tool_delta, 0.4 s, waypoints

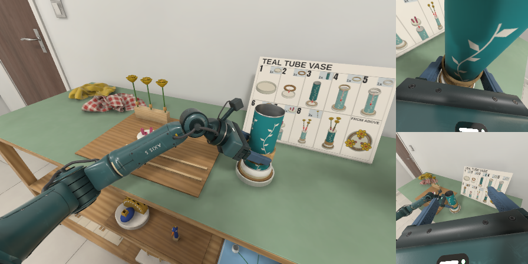R 378 -39 137, -26 29 92, 96 -5 29, 110. L 171 327 389, 87 48 9, 10 0 -100, 79. Base. Head 14 34. Camera 417, 0 57 83, 100 0 0

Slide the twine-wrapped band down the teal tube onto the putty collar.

R500500500 L481500511500500500495 B500500500
